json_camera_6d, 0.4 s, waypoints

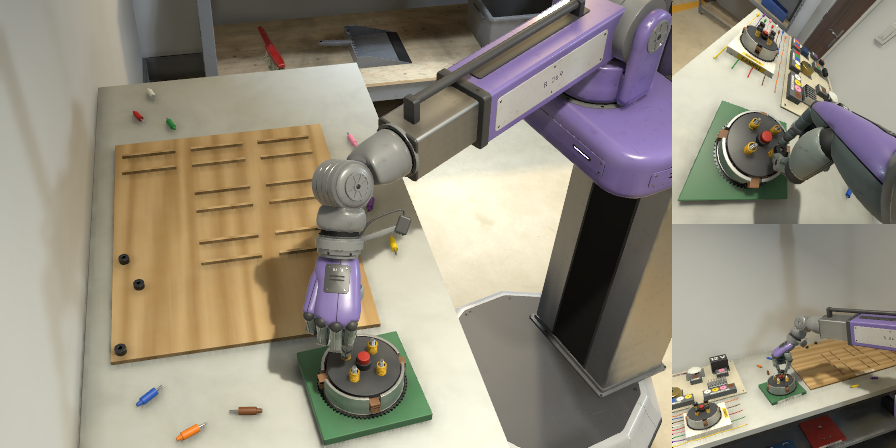R 14 170 1157, 1 74 67, -11 67 -73, 0, tips 14 34 121, 16 61 122, 6 34 82, -8 31 74, -17 31 66. Base. Camera 1847, 0 -74 -67
{"arm": {"position": [0.014, 0.170, 1.157], "rotation": [0.994, 0.064, -0.090, -0.110, 0.671, -0.733], "gripper": 0.000, "thumb": [0.014, 0.034, 0.121], "index": [0.016, 0.061, 0.122], "middle": [0.006, 0.034, 0.082], "ring": [-0.008, 0.031, 0.074], "little": [-0.017, 0.031, 0.066]}, "base": [0.000, 0.000, 0.000]}

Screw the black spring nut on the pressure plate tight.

{"arm": {"position": [0.015, 0.171, 1.156], "rotation": [0.505, 0.576, -0.643, -0.863, 0.340, -0.374], "gripper": 0.000, "thumb": [0.018, 0.050, 0.116], "index": [0.019, 0.045, 0.117], "middle": [0.007, 0.032, 0.075], "ring": [-0.008, 0.029, 0.067], "little": [-0.016, 0.030, 0.059]}, "base": [0.000, 0.000, 0.000]}
